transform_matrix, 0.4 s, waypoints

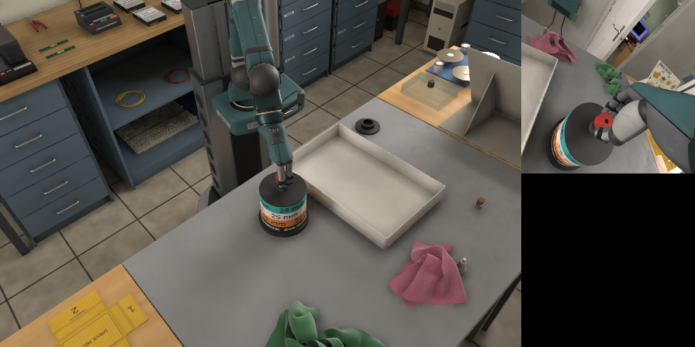R 595 -179 160, 2 0 -100, 93 -35 2, 27, tips 15 25 124, 21 67 125, 4 67 125. Base. Camera 1242 -551 930, -63 31 -71, 49 87 -7
matrix: 0.355 0.935 0.024 0.595 0.935 -0.355 0.001 -0.179 0.010 0.022 -1.000 0.160; gripper: 0.027; thumb: 0.015 0.025 0.124; index: 0.021 0.067 0.125; middle: 0.004 0.067 0.125
base: 0.000 0.000 0.000

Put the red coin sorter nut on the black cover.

matrix: 0.354 0.935 0.021 0.594 0.935 -0.354 0.001 -0.180 0.008 0.020 -1.000 0.152; gripper: 0.012; thumb: 0.016 0.038 0.121; index: 0.021 0.058 0.123; middle: 0.004 0.061 0.123
